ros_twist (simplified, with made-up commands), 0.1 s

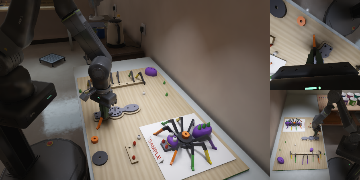R 481 -6 862, 0 0 -100, -92 40 0, 7. Base. Camera 708 -548 1399, -14 81 -57, 98 19 2

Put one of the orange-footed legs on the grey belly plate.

twist: {linear: {x: 0.000, y: 0.000, z: 0.000}, angular: {x: 0.00, y: 0.00, z: 0.00}}
gripper: {position: 0.022}
cmd_vel: {linear: {x: 0.000, y: 0.000}, angular: {z: 0.00}}
